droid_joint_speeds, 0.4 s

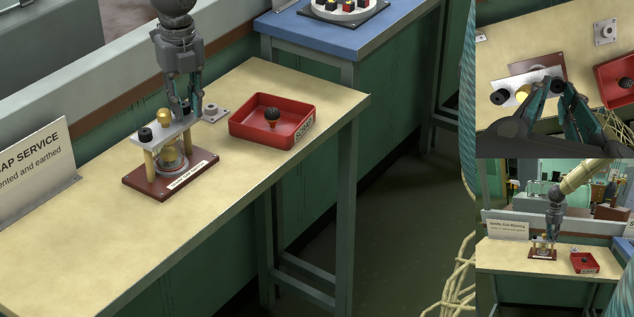R joints 126 5 40 102 129 46 107, 696 65 135, 0 0 -100, -69 -72 0, 24. Torso joints 677. Base. Camera 11 1174 918, 38 -72 -58, -90 -43 -6

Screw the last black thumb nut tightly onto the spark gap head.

[-0.13, 0.19, 0.20, 0.04, -0.31, 0.18, -1.07, 0.65, 0.000, 0.000, 0.000, 0.000]
